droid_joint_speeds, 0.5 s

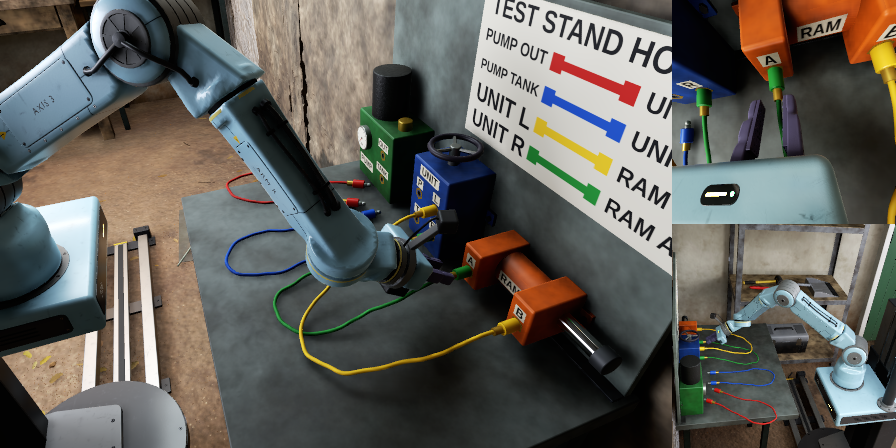R joints 25 53 -15 91 -50 -46 -122, 691 -320 71, 84 -1 -55, -1 -100 0, 22. Torso joints 504. Base. Camera 372 -734 551, 27 75 -60, 93 -36 -2

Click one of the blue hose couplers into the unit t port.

[-0.26, -0.40, -0.06, 0.54, 0.23, 0.08, -0.22, 0.69, 0.000, 0.000, 0.000, 0.000]
